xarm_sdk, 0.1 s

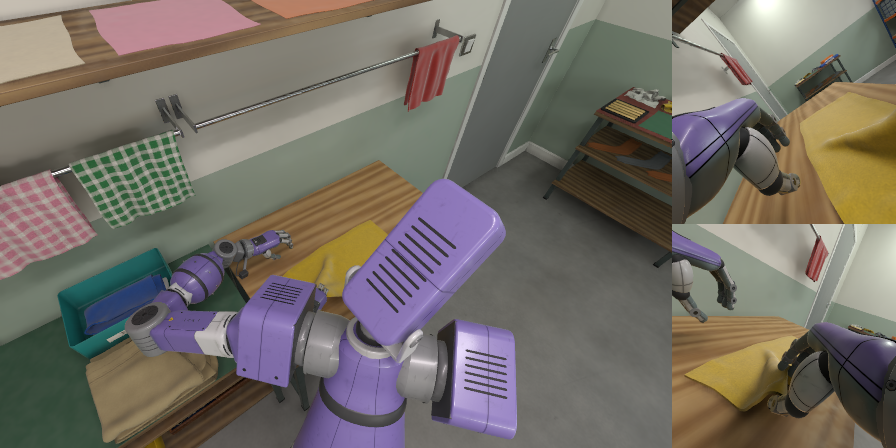R 315 205 83, 47 20 -86, 87 -29 40, 37, tips 15 21 124, 22 74 126, 3 73 126, -12 73 122. L 452 338 120, 38 -32 -87, -66 56 -50, 40, tips 15 -19 124, 21 -74 125, 4 -74 125, -13 -75 122. Base. Camera -181 26 1052, 64 13 -75, 22 -98 2
right.set_servo_cartesian([315.1, 205.2, 83.4, 155.0, -18.2, 79.8])
right.set_gripper_position(329)
right.move_thumb(15.2, 21.4, 124.4)
right.move_index(21.6, 73.8, 126.0)
right.move_middle(3.5, 73.4, 125.6)
right.move_ring(-12.5, 73.0, 121.5)
left.set_servo_cartesian([452.3, 337.7, 120.2, -150.0, 0.1, -130.6])
left.set_gripper_position(355)
left.move_thumb(14.5, -19.1, 124.2)
left.move_index(21.3, -74.1, 125.3)
left.move_middle(3.9, -74.2, 125.2)
left.move_ring(-12.8, -75.0, 121.8)
base.move(0.0, 0.0, 0.0)

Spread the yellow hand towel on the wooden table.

right.set_servo_cartesian([307.1, 202.5, 68.3, 157.7, -17.3, 79.5])
right.set_gripper_position(366)
right.move_thumb(15.3, 19.7, 124.2)
right.move_index(20.6, 75.1, 124.9)
right.move_middle(4.0, 74.6, 125.3)
right.move_ring(-12.4, 74.6, 121.5)
left.set_gripper_position(357)
left.move_thumb(14.7, -18.8, 124.3)
left.move_index(21.2, -74.2, 125.3)
left.move_middle(3.9, -74.3, 125.2)
left.move_ring(-12.7, -74.2, 121.7)
base.move(0.2, -0.1, 0.0)
